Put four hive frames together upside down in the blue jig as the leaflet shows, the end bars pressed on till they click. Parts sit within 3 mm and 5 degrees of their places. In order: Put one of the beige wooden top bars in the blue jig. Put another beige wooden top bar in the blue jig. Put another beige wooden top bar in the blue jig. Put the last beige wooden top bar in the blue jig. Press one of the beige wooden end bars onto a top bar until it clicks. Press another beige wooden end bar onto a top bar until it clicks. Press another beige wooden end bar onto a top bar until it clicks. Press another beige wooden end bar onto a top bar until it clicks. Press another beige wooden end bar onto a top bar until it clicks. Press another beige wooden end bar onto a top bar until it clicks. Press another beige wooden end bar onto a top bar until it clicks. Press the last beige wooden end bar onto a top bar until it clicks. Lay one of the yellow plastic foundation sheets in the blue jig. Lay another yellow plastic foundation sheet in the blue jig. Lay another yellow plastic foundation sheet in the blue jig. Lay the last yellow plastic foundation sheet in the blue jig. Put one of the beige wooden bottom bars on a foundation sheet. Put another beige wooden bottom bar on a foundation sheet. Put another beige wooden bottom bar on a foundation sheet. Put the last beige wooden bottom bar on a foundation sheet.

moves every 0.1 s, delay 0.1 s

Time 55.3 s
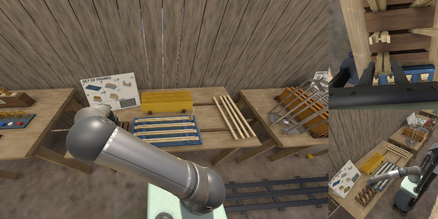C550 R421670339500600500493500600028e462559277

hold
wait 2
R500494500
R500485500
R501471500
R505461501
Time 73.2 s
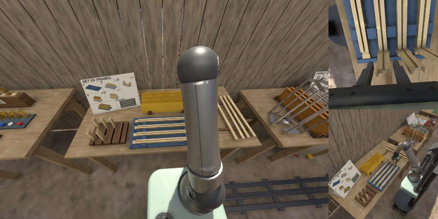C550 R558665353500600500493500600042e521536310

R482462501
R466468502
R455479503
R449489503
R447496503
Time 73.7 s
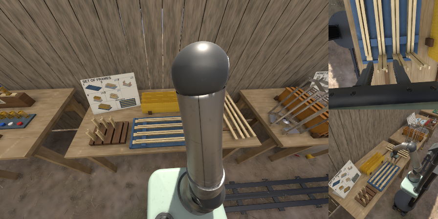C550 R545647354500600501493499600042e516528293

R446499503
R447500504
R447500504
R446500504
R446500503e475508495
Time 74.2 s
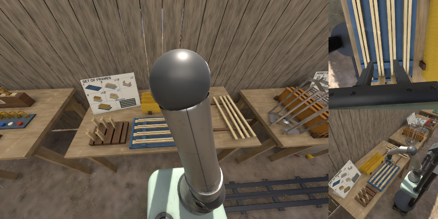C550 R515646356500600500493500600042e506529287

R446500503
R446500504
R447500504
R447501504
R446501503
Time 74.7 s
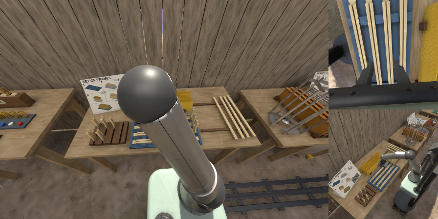C550 R482646358500600500493500600042e490536285

R447500503
R447500504
R447500504
R446500504e475521500
R446500503
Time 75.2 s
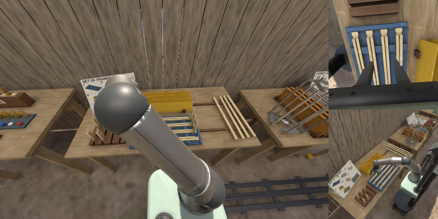C550 R453646360500600500493500600042e477545284

R447500503
R447500504
R446502504
R447504504
R449508504
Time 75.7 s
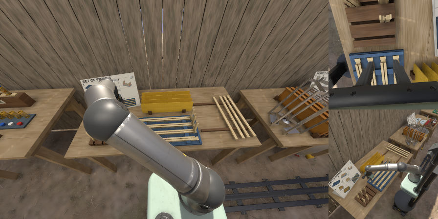C550 R426646361500600500493500600042e467556287

R453513503
R466519502
R481522502
R492515502
R497507500
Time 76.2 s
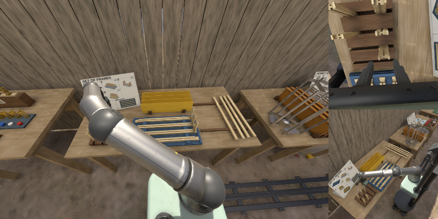C550 R405654363501600500493500600042e458573294

hold
R501501500
hold
R500500500
R500501500
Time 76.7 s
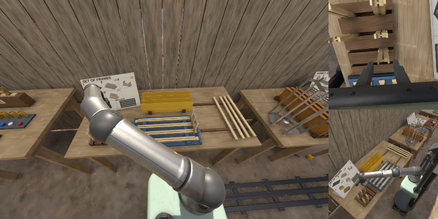C550 R404656363500600500493500600042e458574294

R500507500
R500514500
R500523501
R500528501e493515501
R500524500
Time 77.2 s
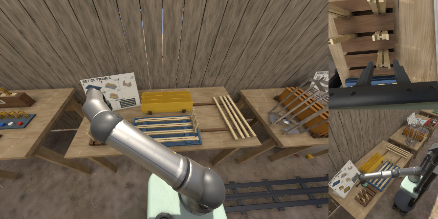C550 R404664363500600500493500600042e457576295

R500517500
R501509500
hold
hold
R499499500500500500460
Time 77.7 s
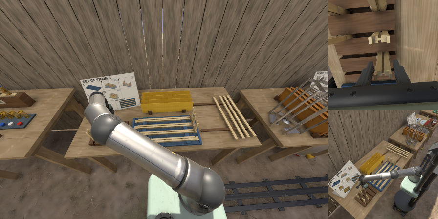C550 R404670363500600500493500600042e455581295

hold
hold
hold
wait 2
R500493500
R501485500
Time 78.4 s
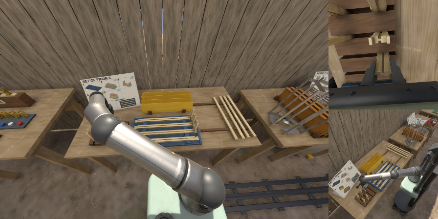C550 R404670363500600500493500600029e455581295

R502472499
R507462498
R522461497
R537468495
R547479492
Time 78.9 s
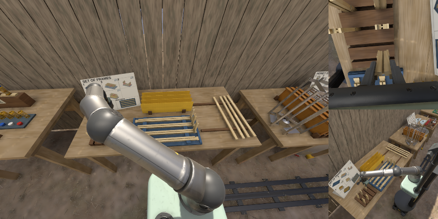C550 R411653362500600500493500600029e460570292

R552489491
R554496491e520470486
R554499492e520473488
R554500491e521475491
R555500491
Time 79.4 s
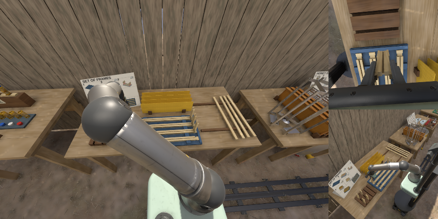C550 R440648357499600500493500600029e471550284

R554500491
R554500492
R554500492
R554500491
R554500491
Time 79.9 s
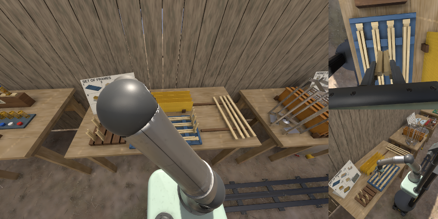C550 R470648353500600500493500600029e485538281

R554500491
R554500491
R554499491
R554500491e523490499
R554500492
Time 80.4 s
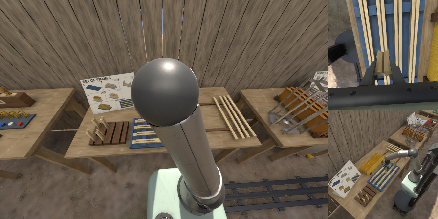C550 R503649347499600500493500600029e504528281

R553500492
R554500491
R554500491
R554500491
R554502492
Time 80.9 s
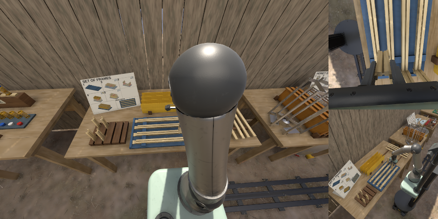C550 R530649343499600500493500600029e515525282

R553505491
R550513492
R545520493
R531526496
R515526498
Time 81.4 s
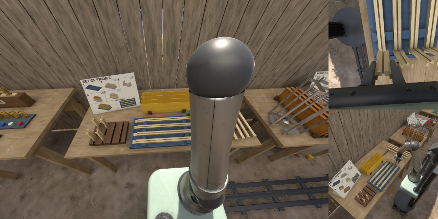C550 R556655339500600500493500600029e523526291

R505518499
R501508499
hold
hold
hold
R500501500
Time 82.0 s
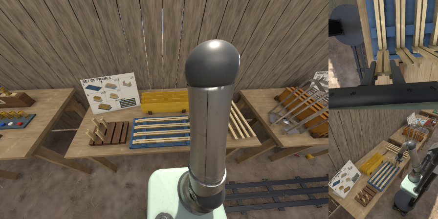C550 R559662339500600500493500600029e524529300

R500503500
R500504500
R500505500
R500506500
R500506500
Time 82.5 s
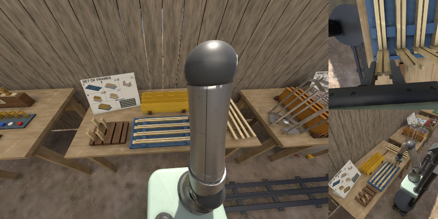C550 R559664339500600500493500600029e524531302

R500505500
R500505500
R500506500
R500506500
R500505500
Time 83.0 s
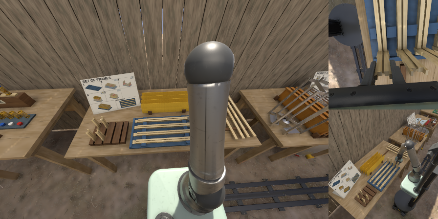C550 R559667338500600500493500600029e524532304

R500505500
R500507500
R500507500
R500507500
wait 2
R500504500
R500501500500500500513
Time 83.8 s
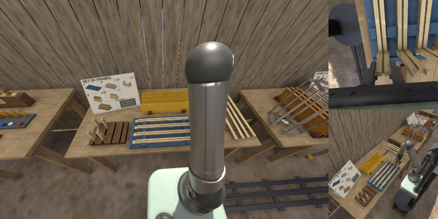C550 R559668339500600500493500600029e525532306

hold
hold
hold
hold
hold
R500492500
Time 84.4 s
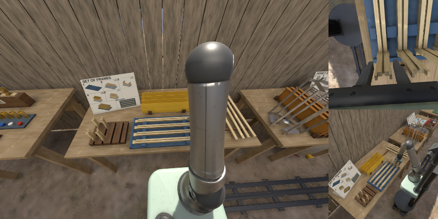C550 R559668338500600500493500600042e525532305

R499483500
R499470500e493487472
R496460501
R483458502
R469462504
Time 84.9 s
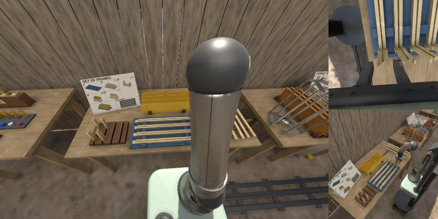C550 R555651339500600501493499600042e523525288

R456474507
R448486508
R444494508
R444498508
R444500508
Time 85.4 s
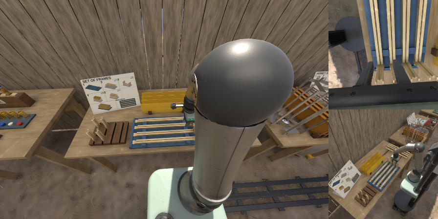C550 R528643343501600500493500600042e520523277

R444500508e473506500
R444500507
R444500508
R445500508
R444500508
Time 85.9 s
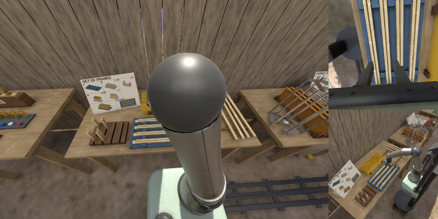C550 R500643347501600500493500600042e508526277

R444500508
R445500508
R445500508e469516501
R445500508e469518501
R444501508
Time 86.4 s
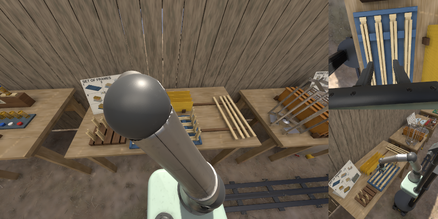C550 R469643351501600500493500600042e491533278

R445500508
R445500508
R445500508
R445501508
R445500508
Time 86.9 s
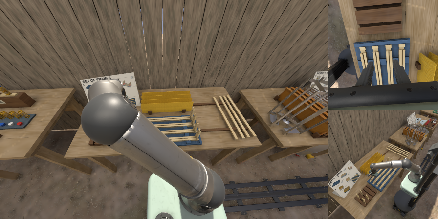C550 R435643355501600500493500600042e473548282

R445500508
R445501508
R444502508
R445504509
R447512508
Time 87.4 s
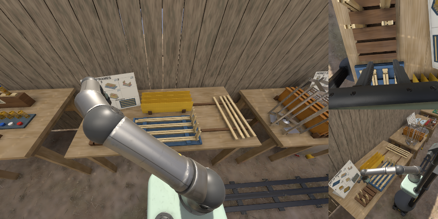C550 R408643359501600500493500600042e463562288

R453519508
R467525506
R483527503
R493519501
R498509501
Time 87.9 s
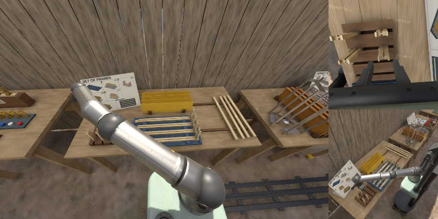C550 R390655361501600500493500600042e456586300

hold
hold
hold
R500507500
R500515500
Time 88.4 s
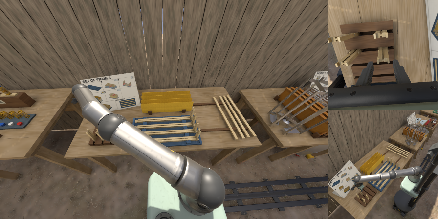C550 R389656362500600500493500600042e455588301

R500523500
R500528500e494514498
R500525501
R499517501
R500508500
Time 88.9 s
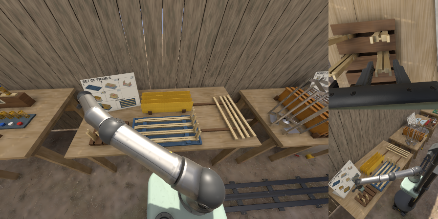C550 R389669362500600500493500600042e454593300

hold
R500500500
R500500501500500500460
hold
R500500500
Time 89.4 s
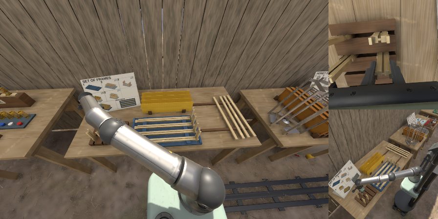C550 R389670362500600500493500600028e453594300

hold
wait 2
R500493500
R500484500
R502471500
R505460501
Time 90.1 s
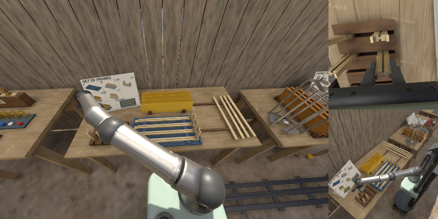C550 R389665362500600500493500600029e454593300

R517457504
R531461507
R543473510
R550486512
R553495513
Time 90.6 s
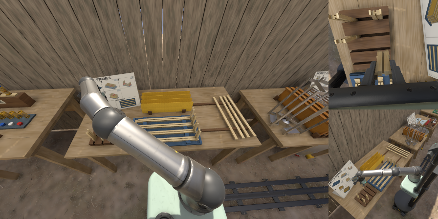C550 R405646366500600500493500600029e459574296

R553500512e514475495
R553506512
R551512512
R549519512
R543526511
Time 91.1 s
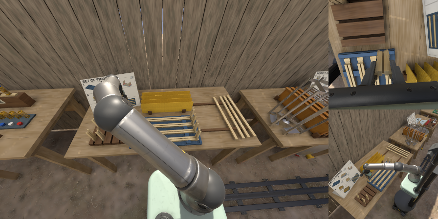C550 R433649373500600500493500600029e468560295

R531528508
R520526505
R509517502
R503507501
R500501500
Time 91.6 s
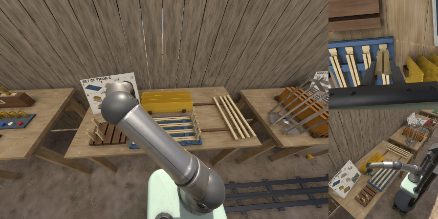C550 R446662376500600500493500600029e470560300

hold
R499500500
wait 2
R500502500
R500504501
R501505501
R500506500
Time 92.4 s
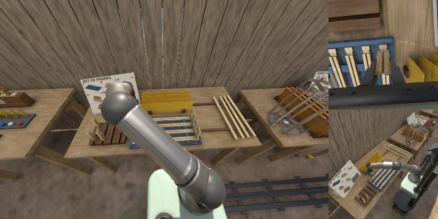C550 R446663376500600500493500600029e470561300

R500506500
R500506500
R500506500
R500505500
R500505500
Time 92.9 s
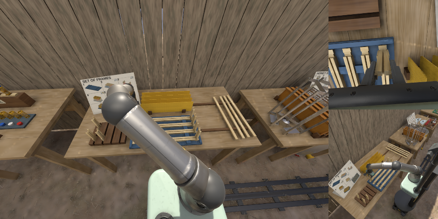C550 R446666376500600500493500600029e469562301

R500505500
R500506500
R500507500
R500508500
hold
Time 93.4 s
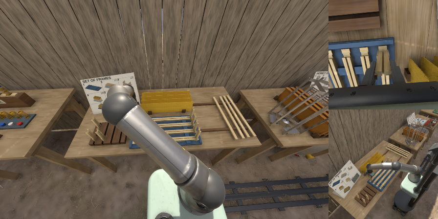C550 R446668376500600500493500600029e469563302

hold
R500504500
R500501500500500500513
hold
hold
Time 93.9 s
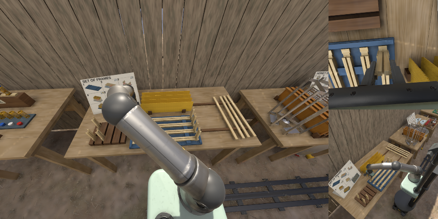C550 R446668376500600500493500600041e469563301

hold
hold
hold
R500494500
R500486500
R500474500e502490492
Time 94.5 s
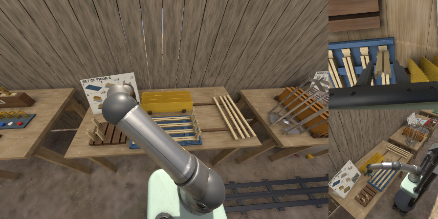C550 R446666376500600500493500600042e469563301

R497466498
R485467490
R473473482
R464483475
R461491471
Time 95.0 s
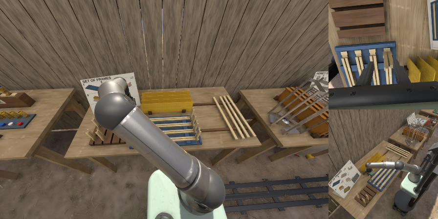C550 R438651370500600500493500600042e470557294

R459497470
R458499471
R458500471
R459500471
R459501471
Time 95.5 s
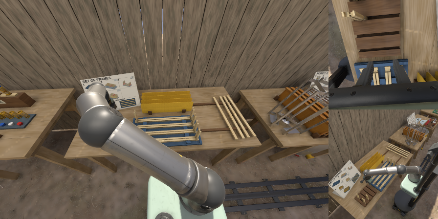C550 R413649352500600500493500600042e462560283

R459502471
R460506471e485518487
R463509474
R473513481
R483515489
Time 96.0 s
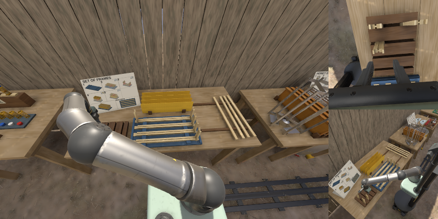C550 R394652339501600500493500600042e456567278

R492511495
R498506499
hold
hold
R500500500
